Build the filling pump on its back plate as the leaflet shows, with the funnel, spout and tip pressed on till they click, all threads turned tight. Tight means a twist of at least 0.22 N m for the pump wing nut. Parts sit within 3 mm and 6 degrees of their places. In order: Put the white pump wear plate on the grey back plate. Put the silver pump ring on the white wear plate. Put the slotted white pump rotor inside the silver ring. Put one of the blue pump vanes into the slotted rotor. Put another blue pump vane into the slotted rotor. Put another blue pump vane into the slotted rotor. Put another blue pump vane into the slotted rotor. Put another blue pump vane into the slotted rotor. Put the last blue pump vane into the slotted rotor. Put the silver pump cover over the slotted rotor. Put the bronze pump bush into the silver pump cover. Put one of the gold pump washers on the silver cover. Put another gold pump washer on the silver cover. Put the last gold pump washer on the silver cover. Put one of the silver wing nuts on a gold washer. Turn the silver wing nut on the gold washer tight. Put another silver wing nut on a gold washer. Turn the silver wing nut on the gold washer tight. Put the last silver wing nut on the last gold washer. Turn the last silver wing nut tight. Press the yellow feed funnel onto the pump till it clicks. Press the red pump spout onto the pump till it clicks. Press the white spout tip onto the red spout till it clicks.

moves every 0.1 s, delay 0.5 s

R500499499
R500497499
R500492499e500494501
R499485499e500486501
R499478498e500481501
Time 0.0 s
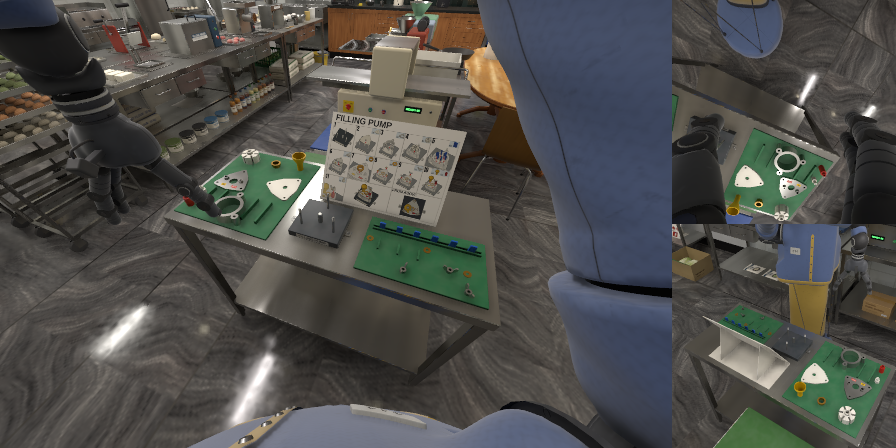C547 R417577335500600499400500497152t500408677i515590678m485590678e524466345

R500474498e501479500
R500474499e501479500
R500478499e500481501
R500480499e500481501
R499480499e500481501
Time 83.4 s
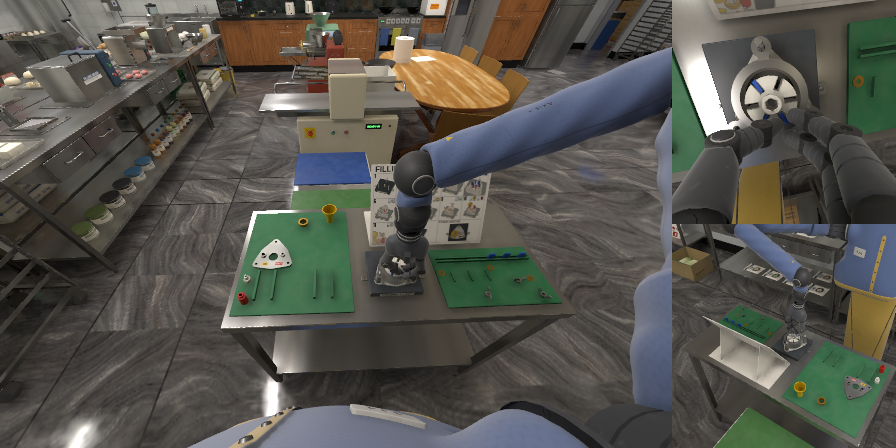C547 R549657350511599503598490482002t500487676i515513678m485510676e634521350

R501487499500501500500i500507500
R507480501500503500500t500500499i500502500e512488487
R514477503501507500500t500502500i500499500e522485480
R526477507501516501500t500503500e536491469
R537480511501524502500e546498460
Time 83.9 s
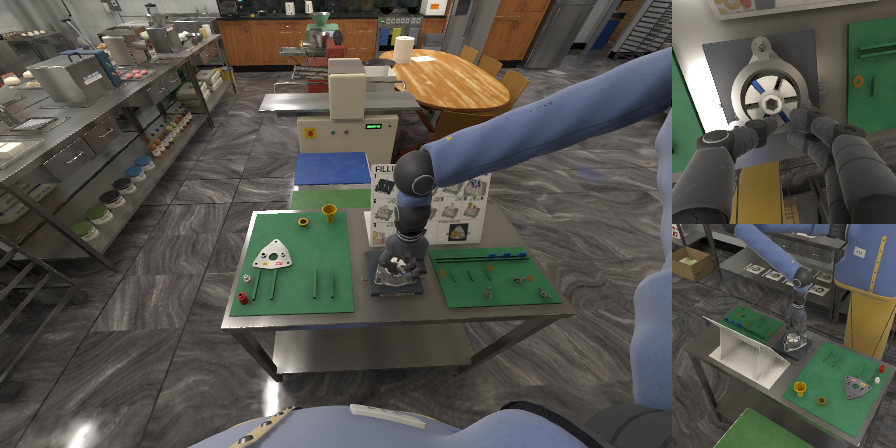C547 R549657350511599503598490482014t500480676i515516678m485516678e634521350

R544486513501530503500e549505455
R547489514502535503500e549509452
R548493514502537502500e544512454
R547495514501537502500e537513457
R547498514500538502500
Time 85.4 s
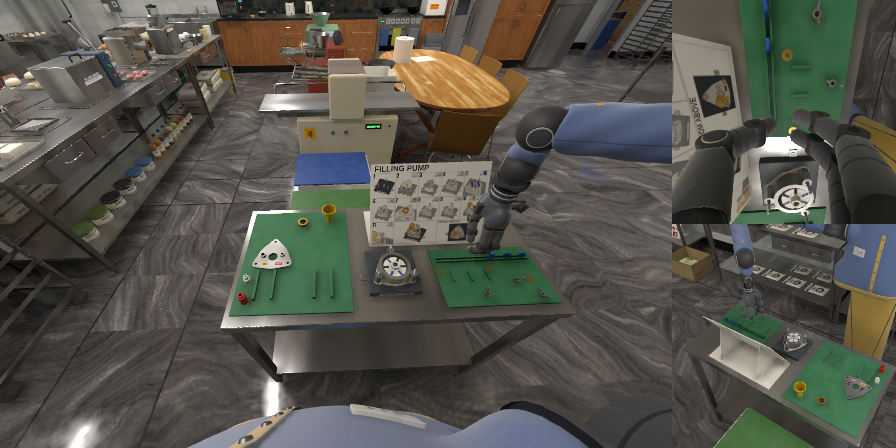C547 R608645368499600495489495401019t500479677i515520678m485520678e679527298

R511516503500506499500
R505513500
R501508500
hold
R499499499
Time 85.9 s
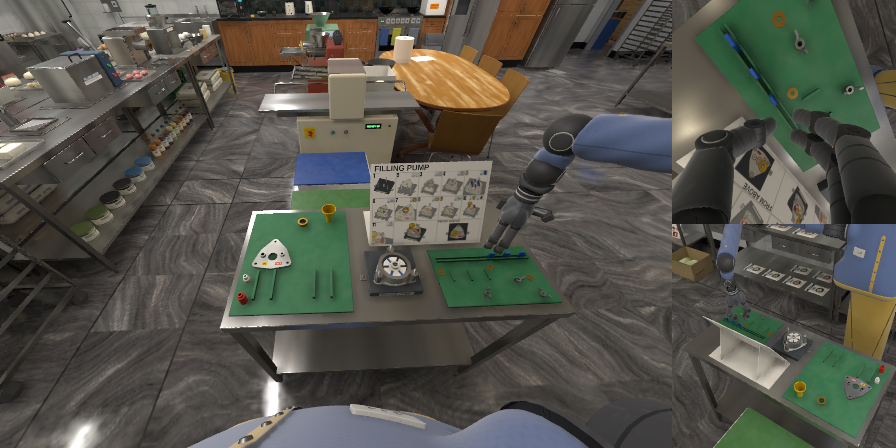C547 R629654374495600492441491420019t500479677i515520678m485520678e683534291

R499498499
hold
hold
R499504499500501499500
R499509499500502499500
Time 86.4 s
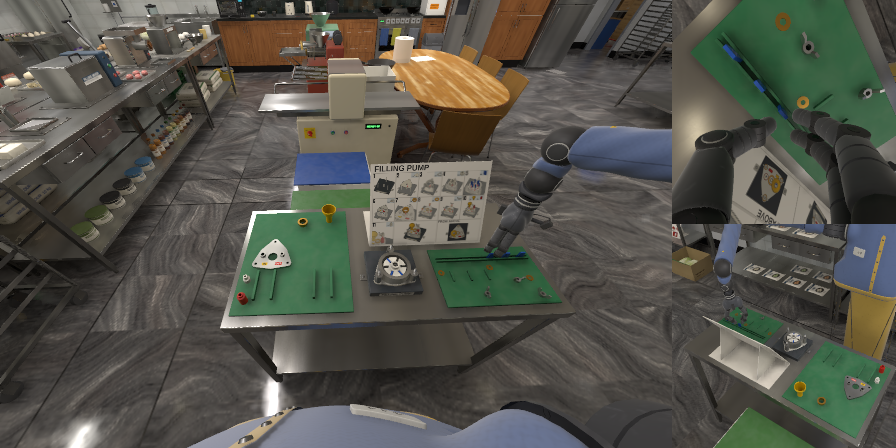C547 R633660376495600492436491423019t500479677i515520678m485520678e683535292

R499511499
R499510499500501500500
R499508499
R499505499
R499502499
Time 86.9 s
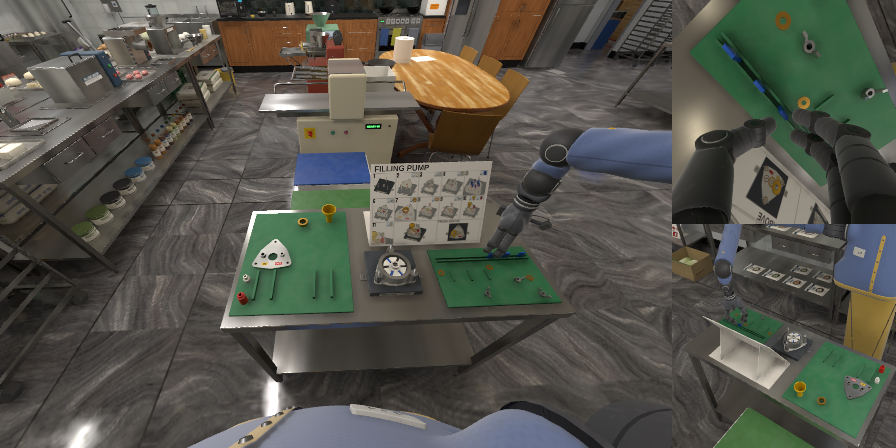C547 R633662376496600492436491424019t500479677i515520678m485520678e683536293

hold
hold
Rt500504500i500496500m500495500
Rt500505500i500495500
Rt500505500i500495500m500495500
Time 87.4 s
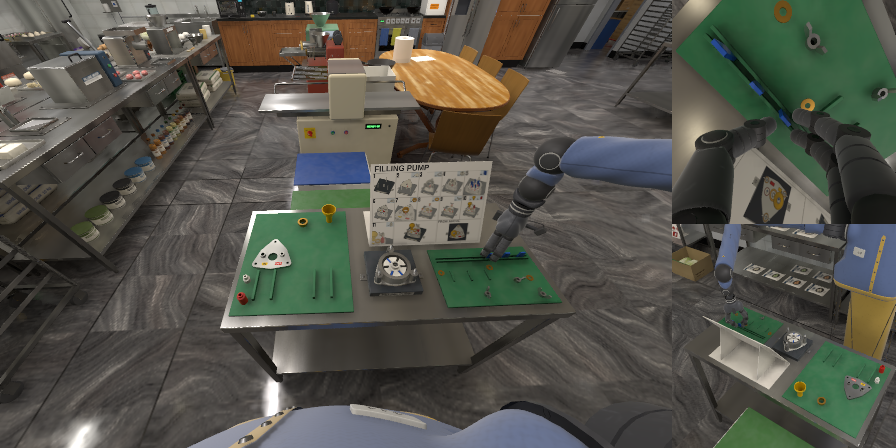C547 R633667376496600492435491425019t500479677i515520678m485520678e682538294

Rt500505500i500495500m500494500
Rt500505500i500495500m500495500
Rt500505500i500495500m500494500
Rt500505500i500495500m500495500
Rt500504500i500495500
Rt500502499i500498499m500499499
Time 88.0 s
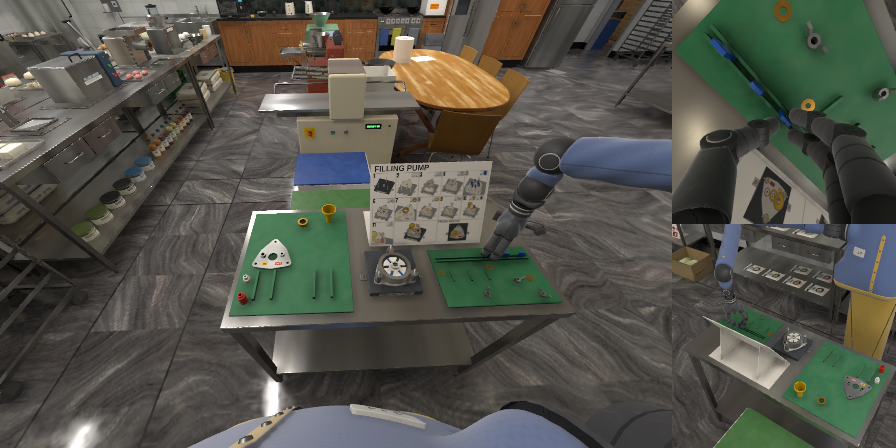C547 R633667376496600492435491425009t500484677i515515678m485515678e682538294

Rt500504497i500496498m500497498
R499498499t500505497i500496497
R499495499t500506498i500494498m500497499
R499491499
R499488499
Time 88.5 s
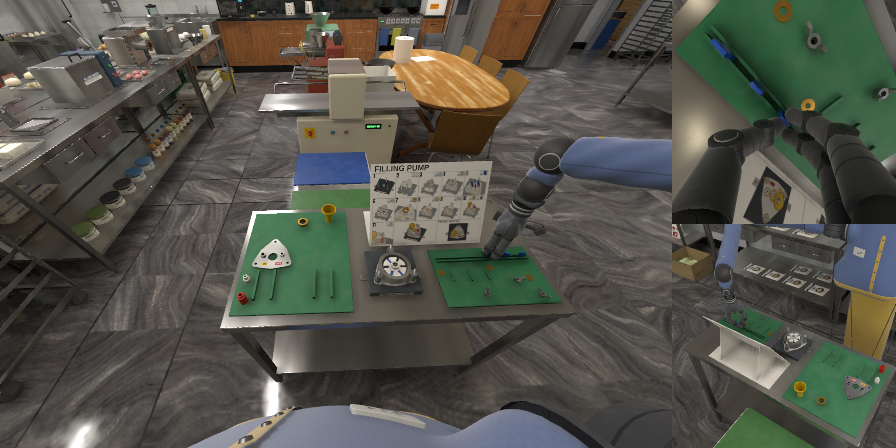C547 R633667376496600492435491425000t500489677i515510679m485508678e682538294

R499487499
R498488499m500498499
R498491499
R499495499
hold
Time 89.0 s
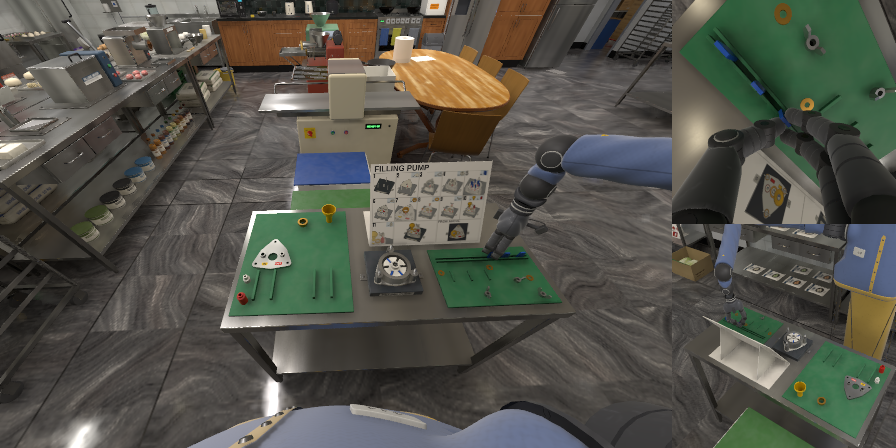C547 R633665376496600492435491425000t500491676i515510678m485505677e682537294

hold
R497492498e499495501
R493486498
R484482497
R476481495
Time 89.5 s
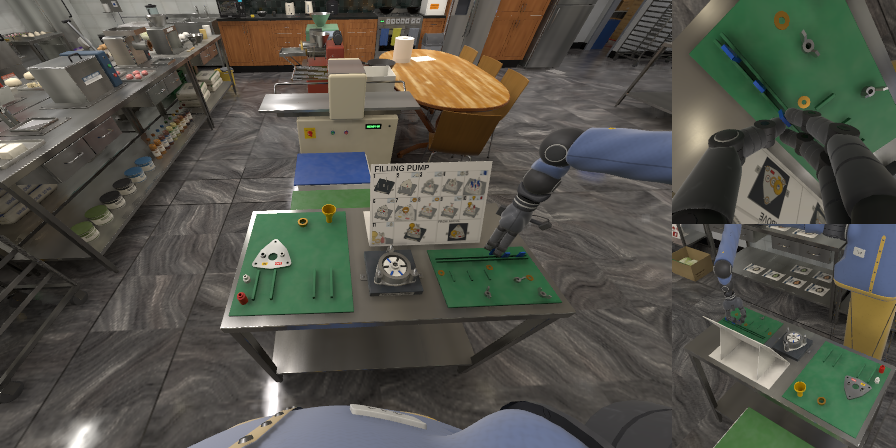C547 R633661376496600492435491425000t500491676i515510678m485505677e683536293

R466481493499499500500
R458482492
R452484491e489490519
R450487490499500500500e487488522
R448488490e484489525
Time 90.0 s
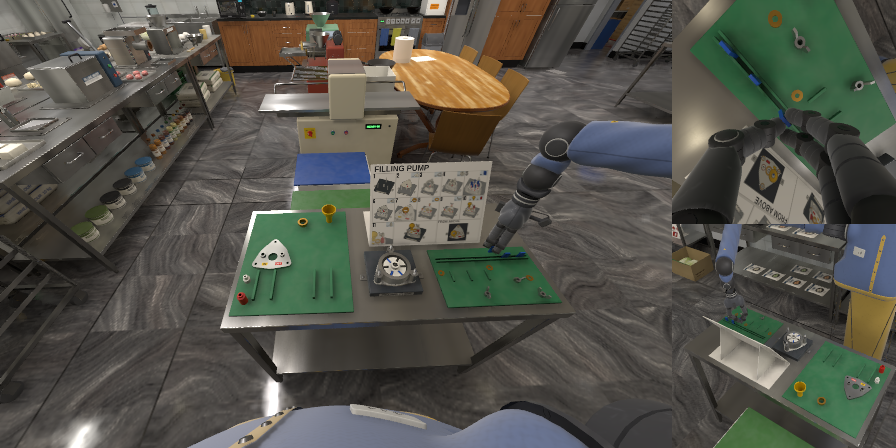C547 R628656375496600492435492425000t500491676i515510678m485505677e682534293

R449490491
R449492491499499501500
R449493490e479493529
R448495490e477492530
R447495490499500501500i500493497e475494531
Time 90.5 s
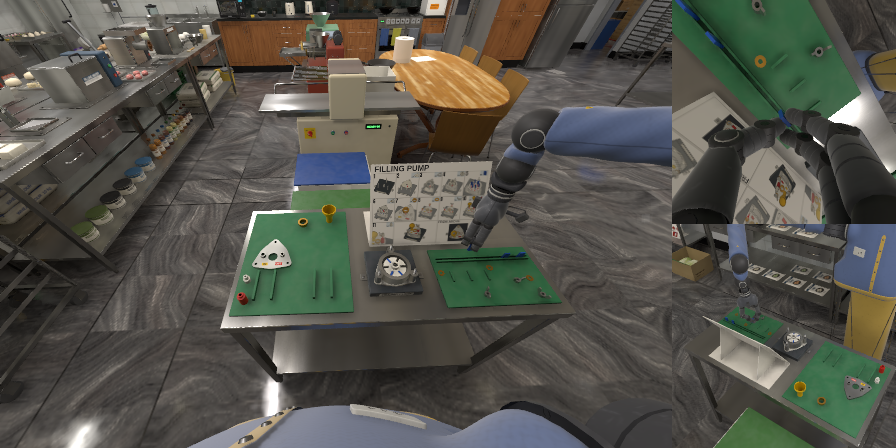C547 R605648371497600491435491424000t500491676i515510678m485505677e678529302

R447497490e474496531
R449498490499499501500e474499530
R450501490e472500530
R451503490e470501530
R457504491e473503526
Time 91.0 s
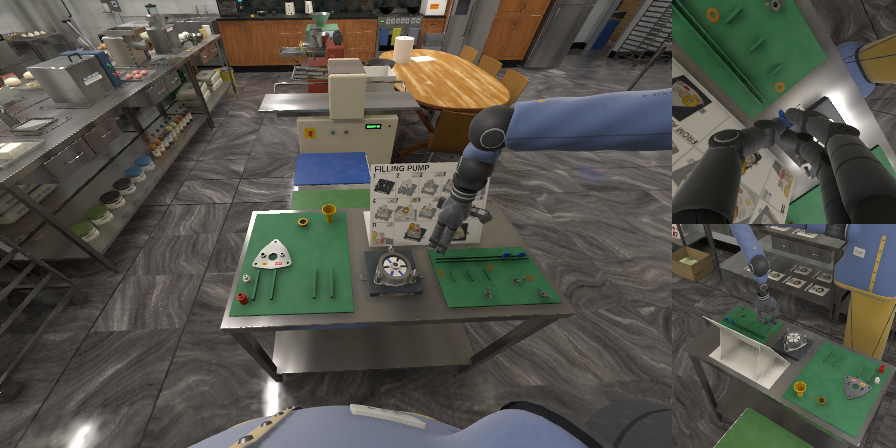C547 R577645366497599490436490424000t500491676i515510678m485505677e666523318

R463506493e477505522
R472508495
R480510496
R488509496
R494507498
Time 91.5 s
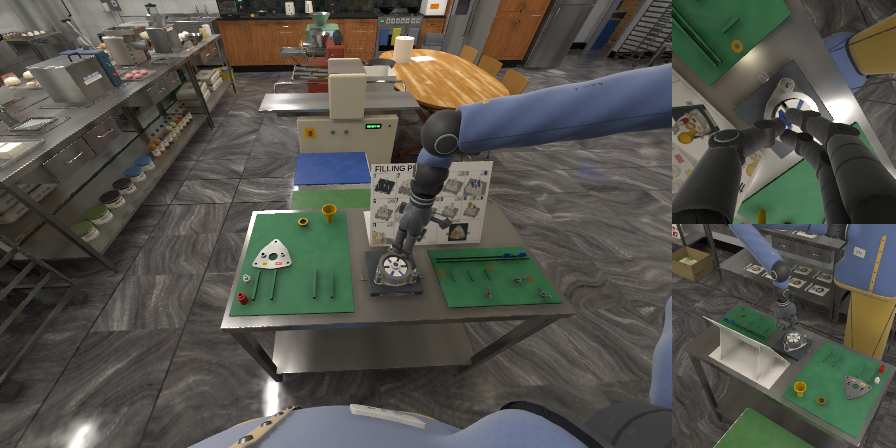C547 R550646361497599489437489423000t500491676i515510678m485505677e649521337

R497503499
R499500499
hold
hold
hold
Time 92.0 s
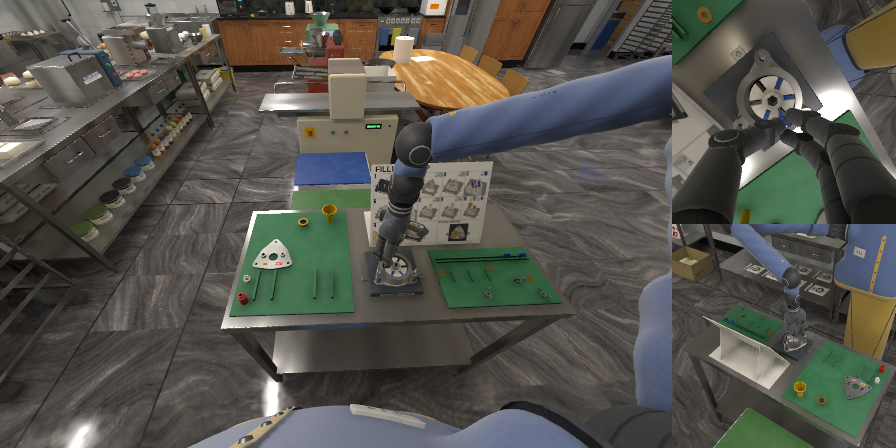C547 R538651359496599488437489423000t500491676i515510678m485505677e639524347

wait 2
R498502499
R498504499
R499504499500501500500
R499503499
R499503498
R499503498
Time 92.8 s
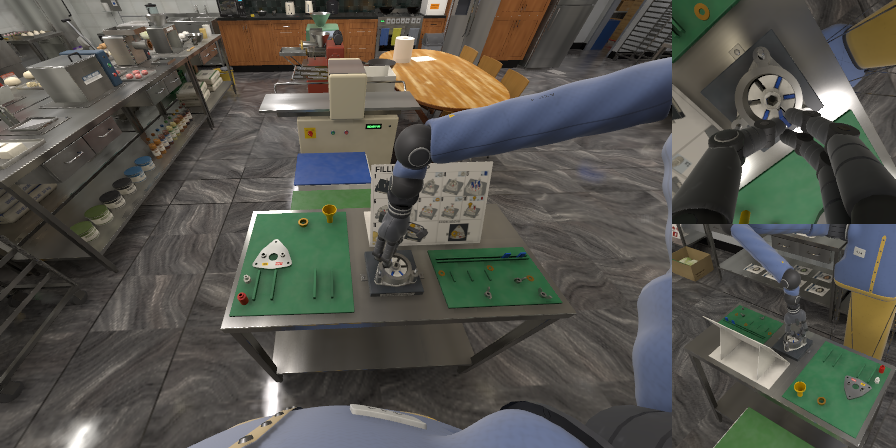C547 R538652359496599489437489423000t500491676i515510678m485505677e638525347

hold
hold
hold
hold
hold
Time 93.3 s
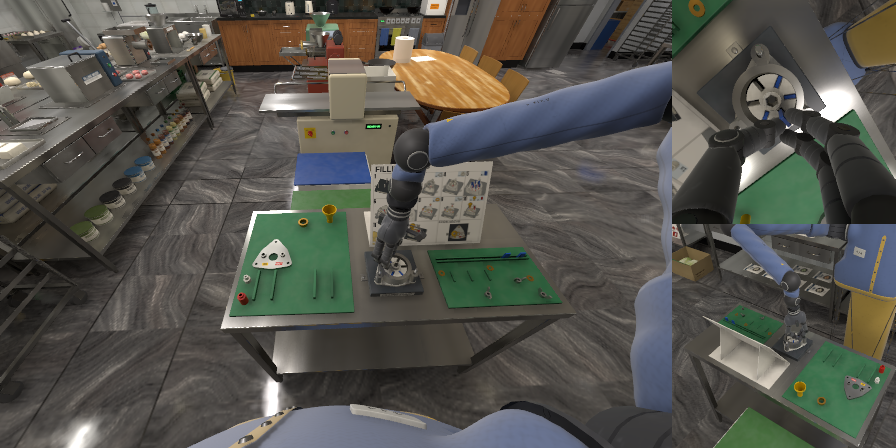C547 R538654359496599489436488424000t500491676i515510678m485505677e638527348

R499503499
R499507499t500503499i500495498
Rt500501500i500498500m500499500
R499500499t500499500i500501500m500501500
Rt500498500i500502500m500502500
Rt500496500i500503499m500504500
Rt500495500i500504499m500505500
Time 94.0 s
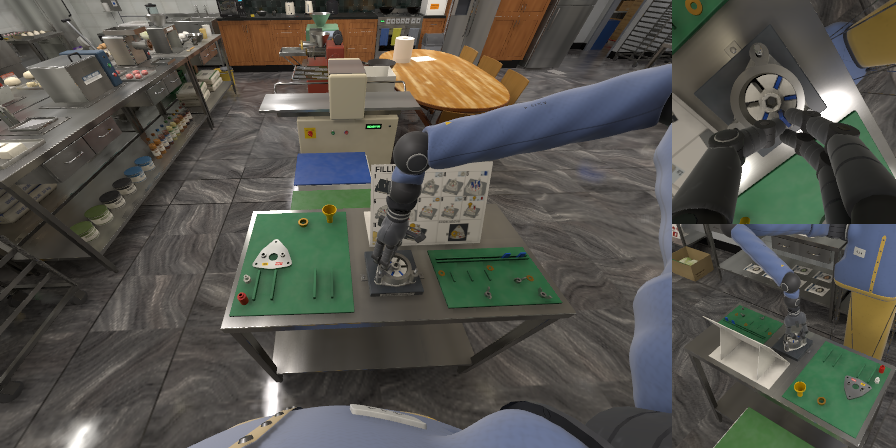C547 R538656359496599488436488424000t500491676i515510678m485505677e638527348

Rt500491501i500506500m500508501
Rt500491501i500503500m500507501
Rt500492501m500505501
Rt500494500i500502500m500503500
R499499499t500491500i500505500m500505500
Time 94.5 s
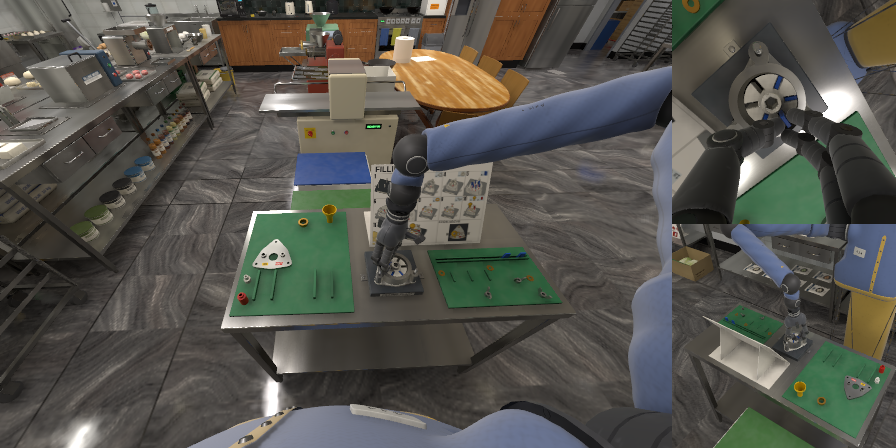C547 R538657359496599489436489424000t500489676i515513678m485508677e638528348

R499493499t500492501i500506500e500494498
R501486500t500494501i500506500
R510482501t500501500i500502500
R521481502t500504500i500499500
R533483504
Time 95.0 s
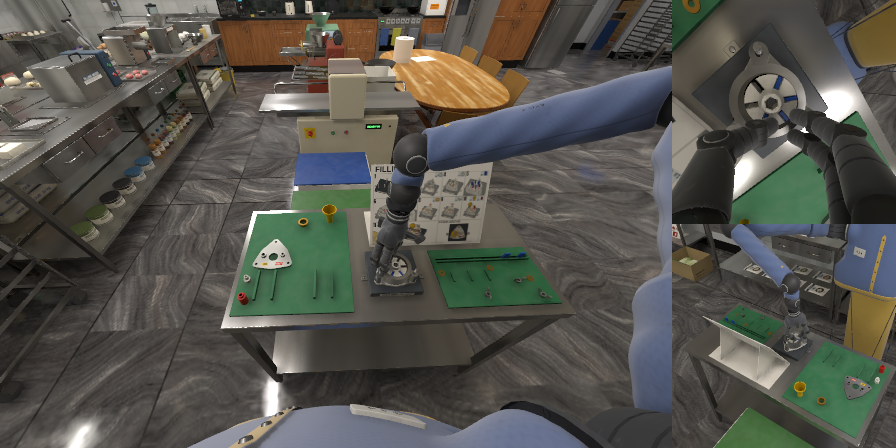C547 R538657359496599489436488424013t500480676i515516678m485516678e638528348

R543487506e535496468
R549491507t500501500e536498465
R550494507501500499500e536503464
R551495507e533505464
R551497507e532506464
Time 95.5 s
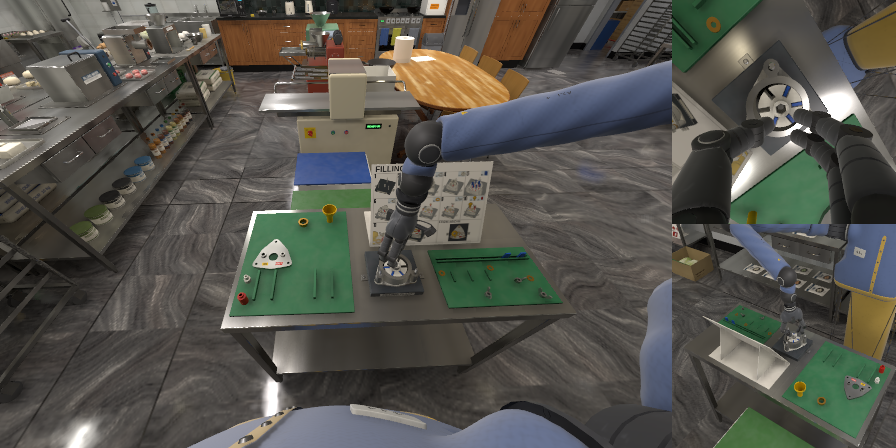C547 R545649360496599489436489424021t500477676i515521678m485520678e643524343

R552499508e530507464
R551500507501501499500e527508465
R551501507e524509467
R550501507e520508470
R551503507e519511471
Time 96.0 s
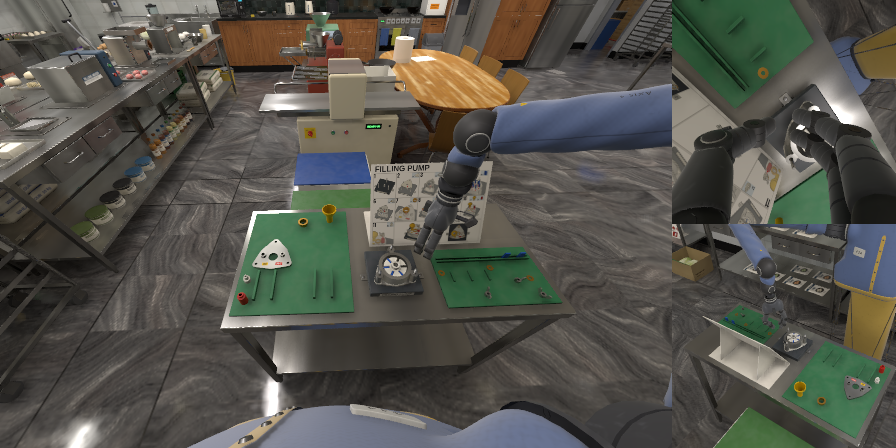C547 R572646364495599490436489424019t500478676i515520678m485520678e662523324

R551504507501500499500e517511472
R551505508e515510474
R551506507e512510478
R549508507e510510482
R547509507501500499500e509510483
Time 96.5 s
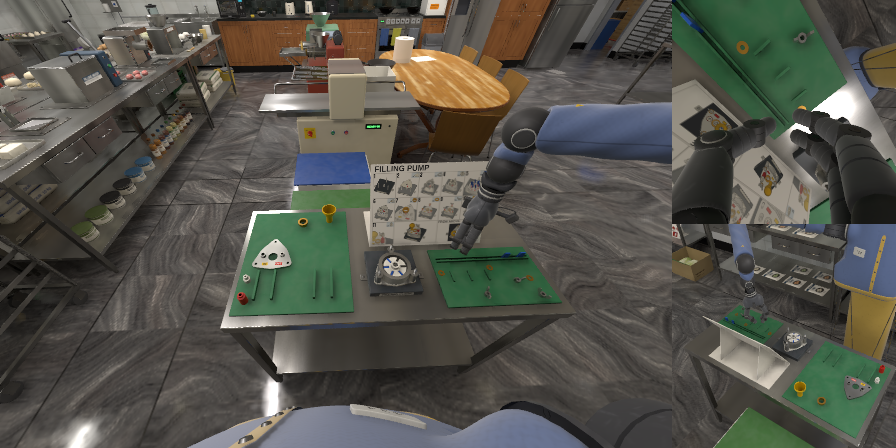C547 R601647369495599490435490424019t500478676i515520678m485520678e675527305

R542511506e507509487
R536511505e505507491
R527511504e502506497
R519511502e501506499
R511510501e500503501
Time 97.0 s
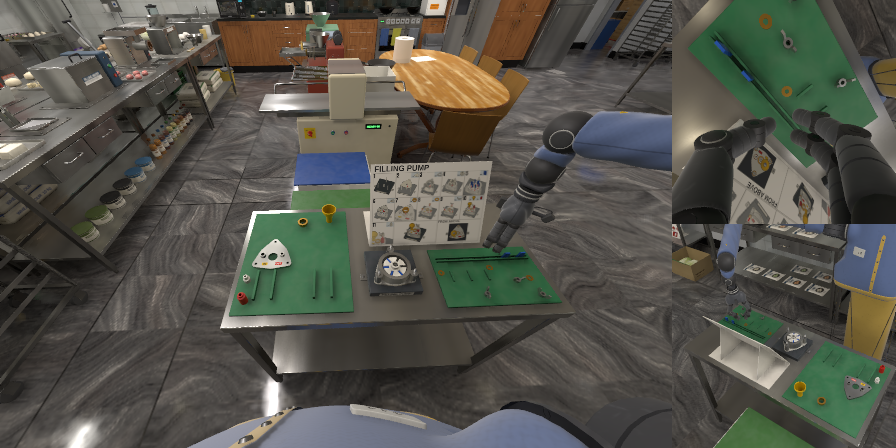C547 R629651374495599491435490424019t500478676i515520678m485520678e683533291

R504507500501501499500
R501503499
hold
hold
hold
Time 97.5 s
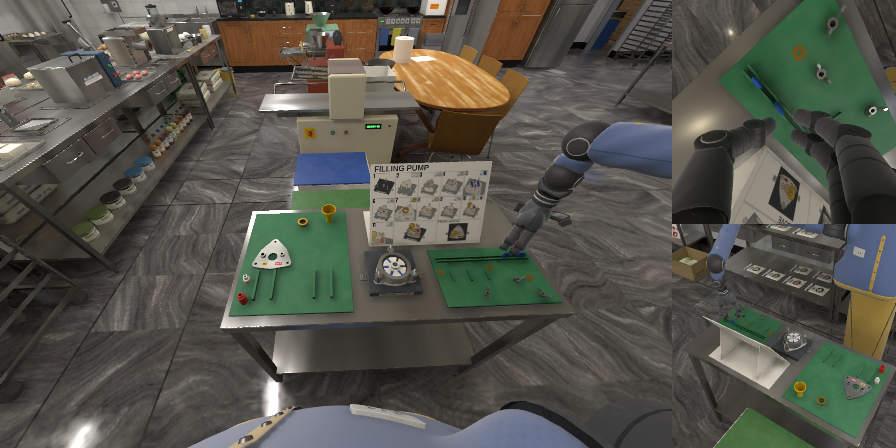C547 R646659376495600492435490424019t500478676i515520678m485520678e685536287

hold
R498504499
R499509499501501499500
R499511499501502499500
R499511500
R499509499
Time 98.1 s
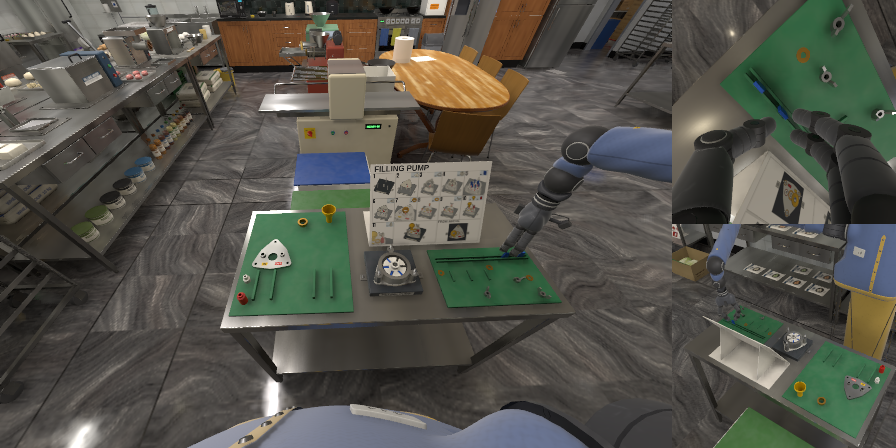C547 R647660376496600492435491425019t500478676i515520678m485520678e685537287

R499505499
R499501499
hold
Rt500504500i500497500m500496500
Rt500505500i500496500
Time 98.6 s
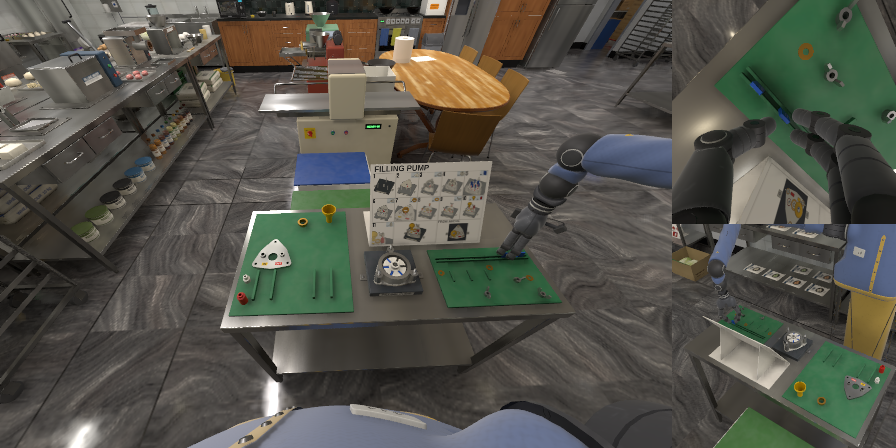C547 R647666376496600493433492426019t500478676i515520678m485520678e685538288

Rm500495500
Rt500505500i500496500m500495500
Rt500505500i500496500m500495500
Rt500505500i500496500m500495500
Rt500505500i500496500m500495500
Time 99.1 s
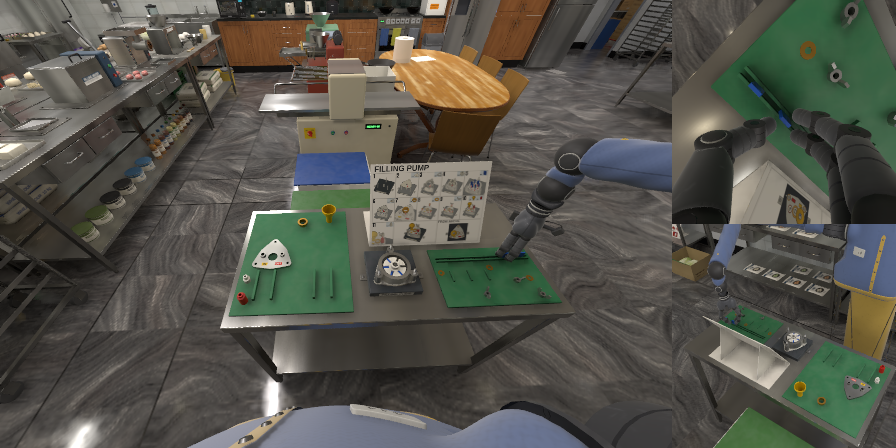C547 R647668376496600493433492426018t500479676i515520678m485519678e685539288

Rt500505500i500496500m500495500
Ri500496500
R499495499t500501500i500499500m500499500
R499491499t500503498i500498499m500499499
R499488499t500505497i500496498m500497498
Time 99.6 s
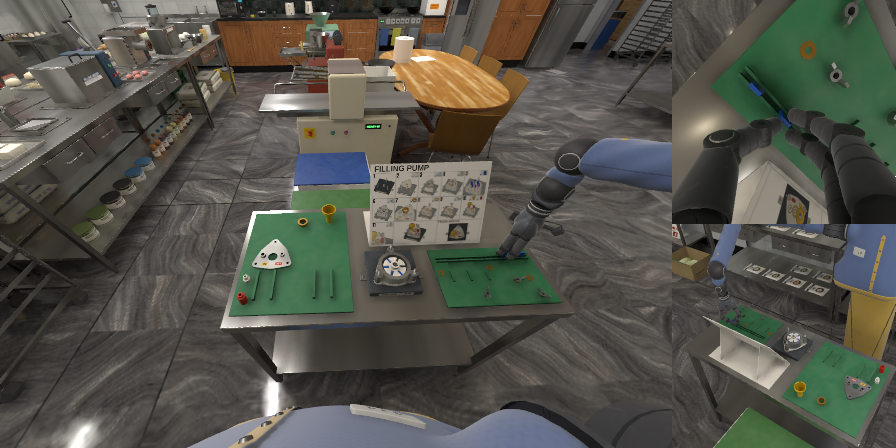C547 R647668376496600493433492426003t500487676i515514678m485512678e685539288

R499487499
R499489499t500505498i500494498m500497499
R499491499
hold
Ri500495498
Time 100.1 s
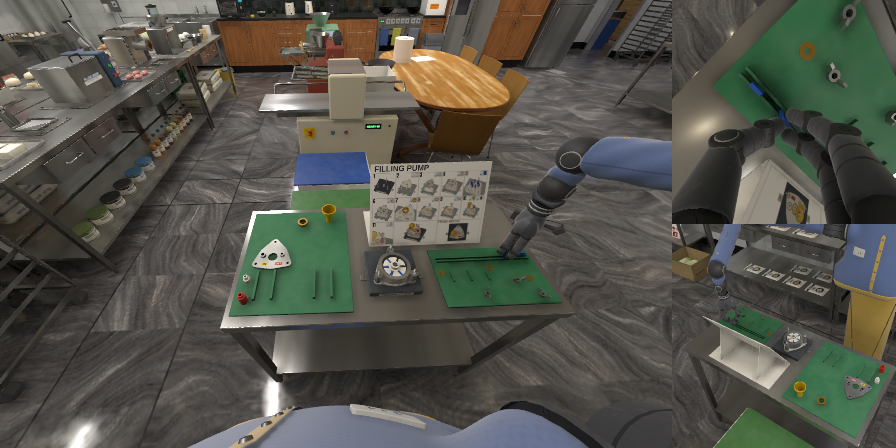C547 R647666376496600493433492426000t500490677i515512678m485507678e685539288

hold
hold
R496493498500499500500
R491487497500496500500
R483484495501489501500
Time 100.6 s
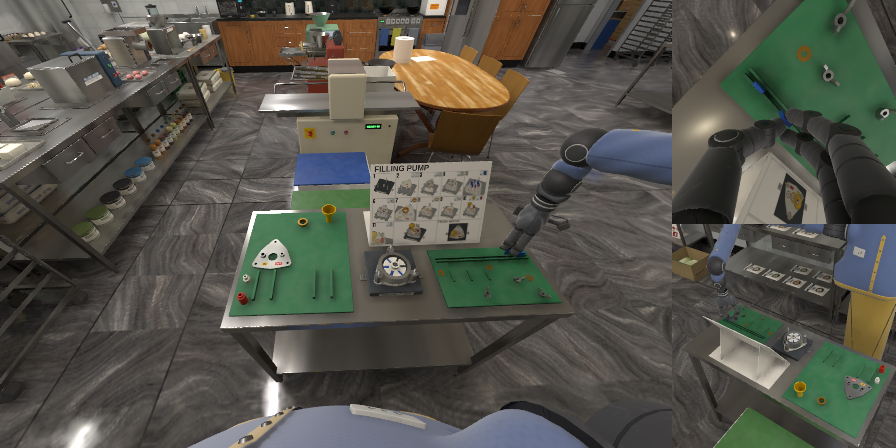C547 R647662376496600493433492426000t500491676i515511678m485505677e685538287

R475484494502482501500e498493502
R466485492503472501500e497491504
R459486491503463501500
R457488489503459501500
R456489489503457501500
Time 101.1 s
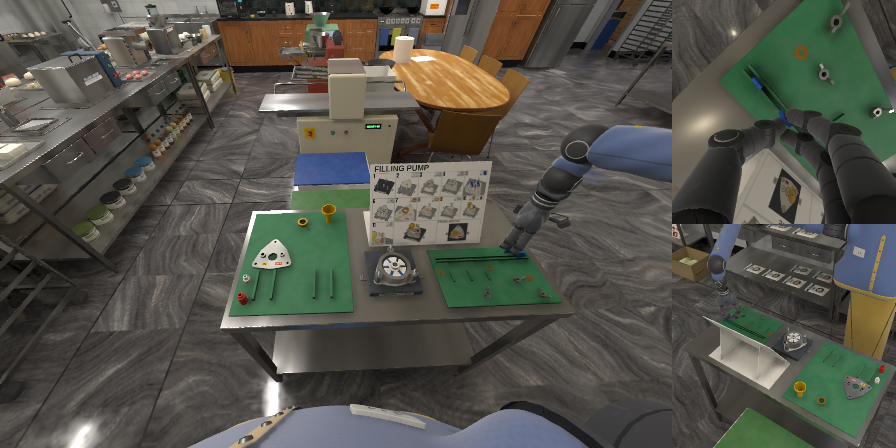C547 R644658376496600493437492422000t500491676i515511678m485505677e685537286

R457491490503456500500e495491511
R457492490503455500500e492490515
R458493490503456500500e492490514
R457494489503455499500
R458494490503455498500
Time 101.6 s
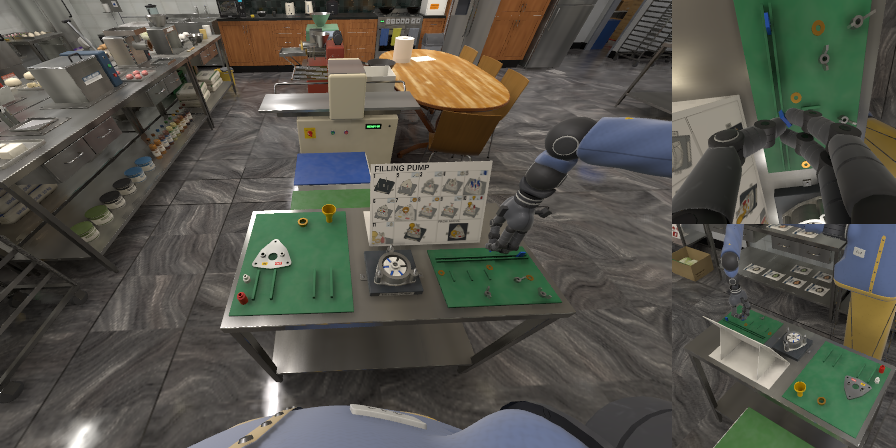C547 R625651371498600497495497400000t500491676i515511678m485505677e684533288

R459494490502456498500e487490521
R458495490502456498500e485489523
R457496490502455498500e484490524
R458498490501456497500e481490527
R458498489501456497500e477492529
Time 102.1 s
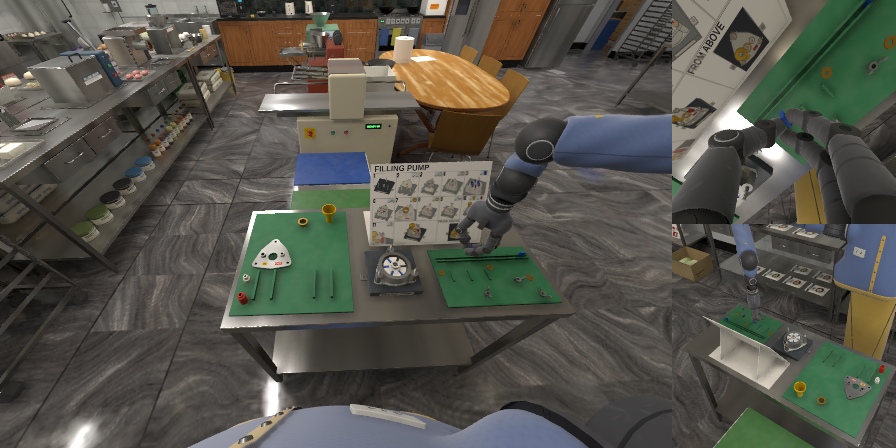C547 R602648367500600503572502431000t500491676i515511678m485505677e679527297

R458499490501458496500e477492530
R459500490502459496500e473493531
R462501490501464496500e474495529
R466502491501470497500e474497526
R471505493500477498500
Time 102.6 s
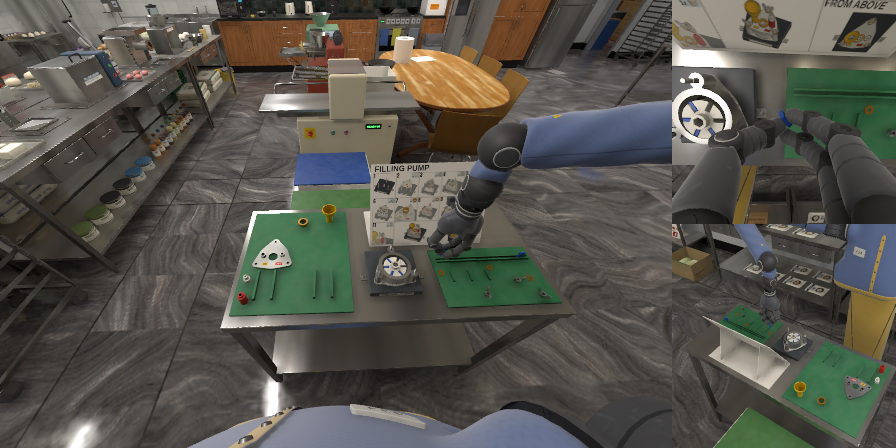C547 R579647362502600507600498509000t500491676i515511678m485505677e669520313

R478506495500484499500
R486506496500492499500
R493506497500496500500
R497503498
hold
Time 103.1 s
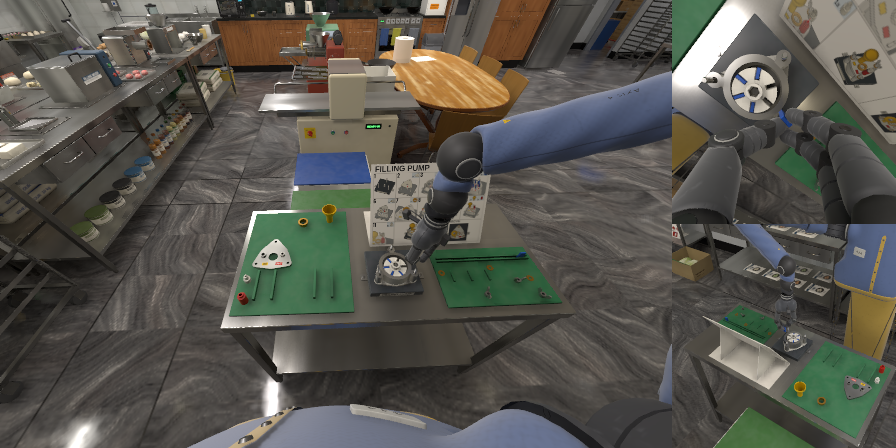C547 R559649357503599511571490569000t500491676i515511678m485505677e653515332

hold
R498498499
hold
Rt500504499i500494498
hold
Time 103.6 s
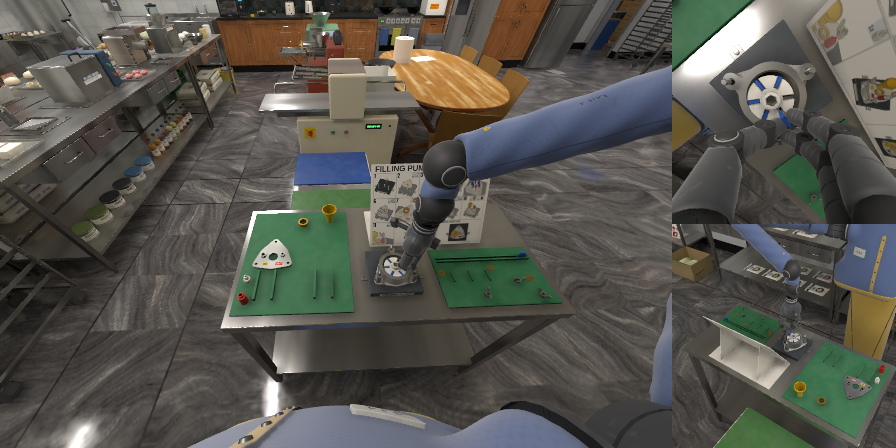C547 R554652356502599511562490578000t500491676i515511678m485505677e647516338

hold
R499502499
R498504499501499500500
R498504499
R498503499
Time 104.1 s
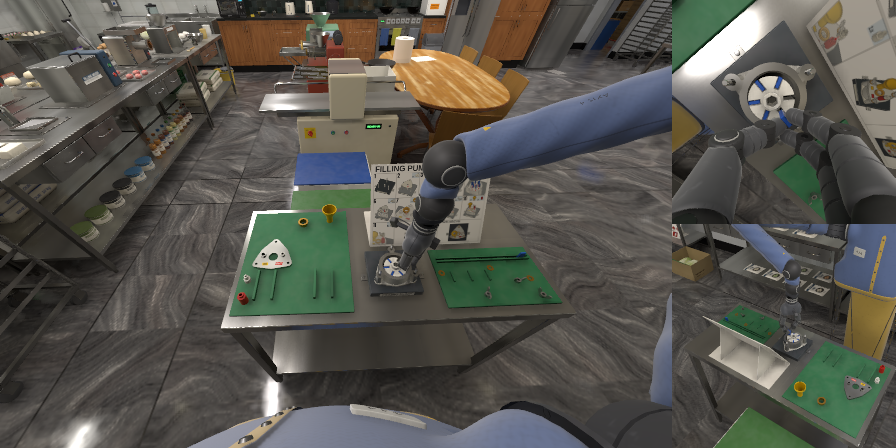C547 R554652356502599511562490577000t500491676i515511678m485505677e647516338

R499503499
R499502499
hold
R499499499
R499499499
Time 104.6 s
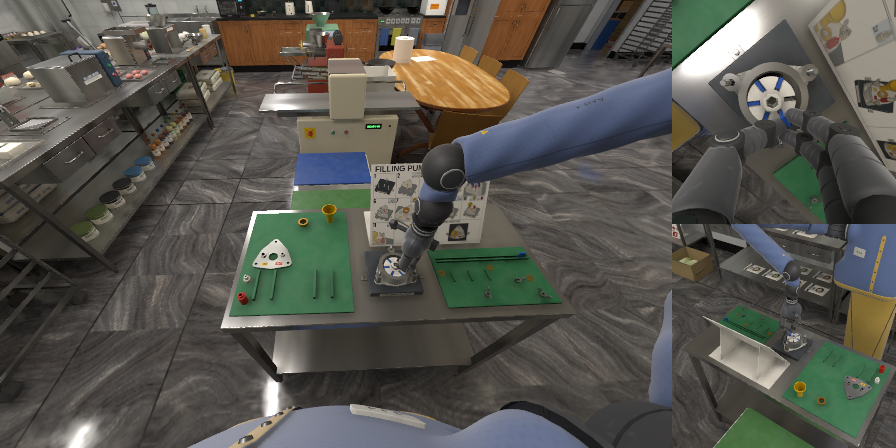C547 R554654356502599512562489578000t500491676i515511678m485505677e646518339

hold
hold
R499501499
R499504499
R499504499
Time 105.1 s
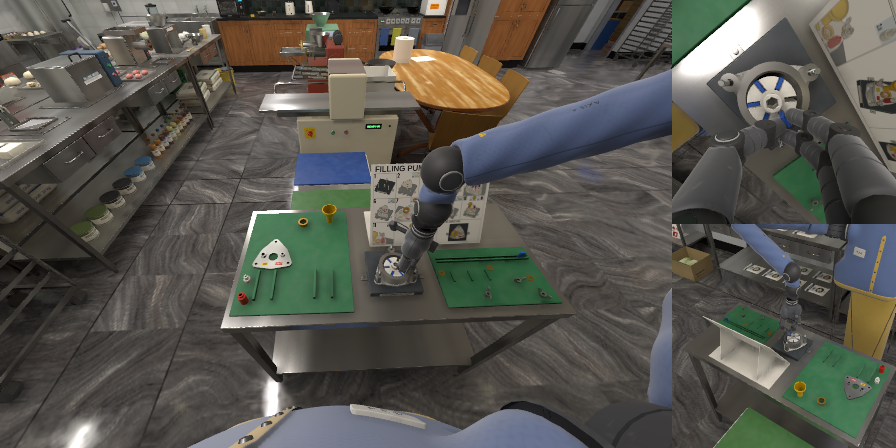C547 R554655356502599512562489578000t500491676i515511678m485505677e646519339

R499503499t500503499i500495498
Rt500501500i500498500m500499500
Rt500499500i500501500m500501500
Rt500498500i500502500m500502500
Rt500496500i500503500m500504500
Rt500495500i500504500m500505500
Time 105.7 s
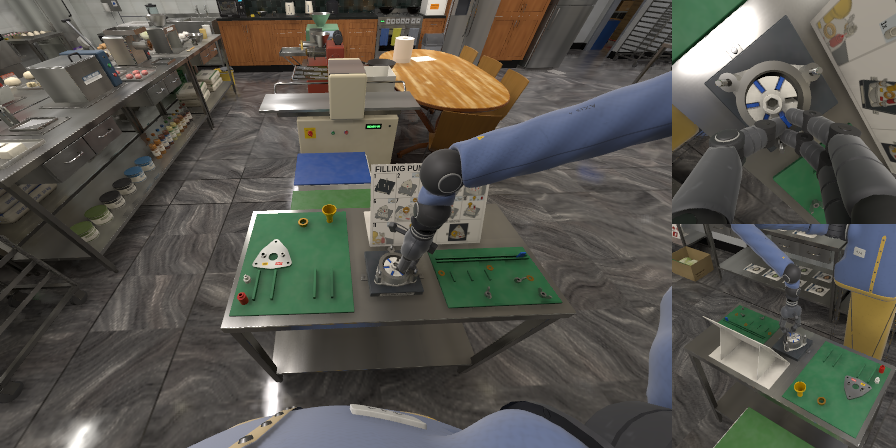C547 R554657356502599512562489578000t500491676i515511678m485505677e646520340

Rt500491500i500506499m500508500
Rt500490501i500503500m500507501
Rt500491501i500501500
Ri500499500m500503501
R499499499t500491501i500502500m500505501
